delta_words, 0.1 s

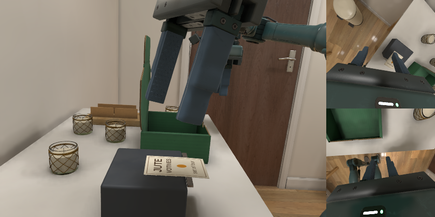R 165 102 659, -1 100 0, -14 0 99, 30. L 11 44 221, -24 97 -9, -38 0 92, 68. Base. Camera 243, 1 24 97, 100 -5 0

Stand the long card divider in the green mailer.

R down 1 away 1 tipaway 0 L away 1 tipaway 0 B531472484
